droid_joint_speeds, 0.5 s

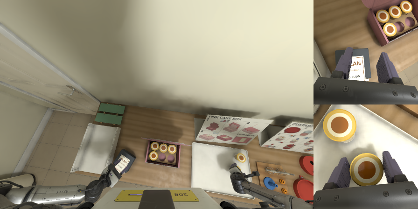R joints -26 67 -60 90 -24 -58 -27, 48 -588 56, 25 -60 -76, -84 -53 14, 63. L joints 0 68 -95 131 -58 -44 -96, 102 212 202, 52 -49 -70, -69 -73 0, 50. Torso joints 749. Base. Head 0 69. Camera 216 0 932, 36 0 -93, 0 -100 0

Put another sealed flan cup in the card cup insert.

[-0.09, 0.20, 0.01, 0.30, 0.05, -0.13, 0.03, 0.41, 0.00, 0.00, 0.00, 0.00, 0.00, 0.00, 0.00, 0.47, 0.000, 0.000, 0.000, 0.000, 0.00, 0.00]
